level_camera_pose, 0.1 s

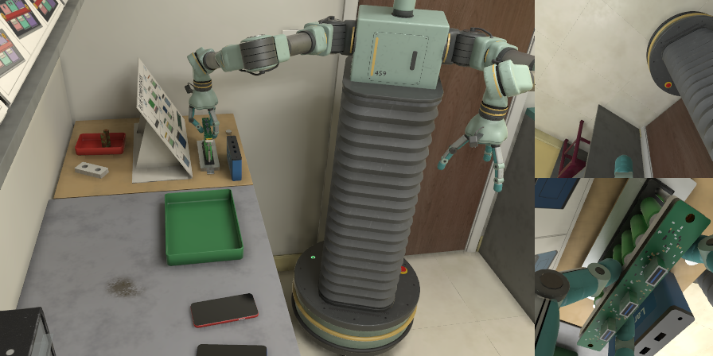R -184 823 1562, 1 100 1, 98 -1 18, 59, tips 0 -11 146, 44 26 147, -44 26 146. L 545 670 1101, 0 100 0, -98 0 17, 142, tips 0 82 147, 71 -41 147, -71 -41 147. Base. Camera 929, 2 54 84, 100 -3 0
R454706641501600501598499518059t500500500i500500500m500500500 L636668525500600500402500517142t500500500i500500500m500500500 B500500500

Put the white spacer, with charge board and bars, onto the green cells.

R454706641501600501598499519044t500508497i498495500m503495500
